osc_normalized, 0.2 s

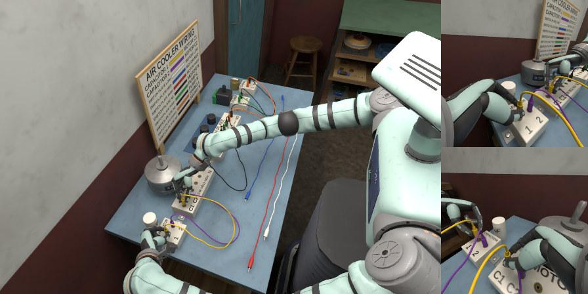R 624 106 827, -25 63 -74, 96 26 -10, 2, tips 13 27 105, 15 45 106, 6 37 53. L 620 228 828, -20 -71 -68, -96 28 -2, 1, tips 13 -31 103, 13 -51 106, 6 -38 55. Base. Camera 329 489 1581, 25 -63 -74, -93 -35 -2

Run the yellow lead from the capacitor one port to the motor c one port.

[0.001, 0.000, -0.003, 0.000, 0.000, 0.000, 1.00, 0.006, 0.001, -0.006, 0.000, 0.000, 0.000, 0.000, 0.000, 0.000, -0.001, 0.006, -0.006, 0.000, 0.000, 0.000, 1.00, 0.000, 0.000, 0.000, 0.000, 0.000, 0.000, 0.000, 0.000, 0.000, 0.000, 0.000, 0.000]
